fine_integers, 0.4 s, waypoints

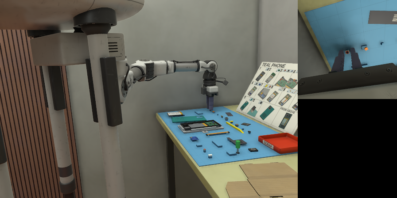R 890 -6 21, 1 0 -100, -60 -80 0, 19. Base. Camera -228 -652 346, 69 69 -20, 70 -72 -6
88953,-646,2122,-29797,9890,-120,1900,0,0,0

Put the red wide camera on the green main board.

88964,-632,2510,-29797,9891,-123,800,-7,-1,0
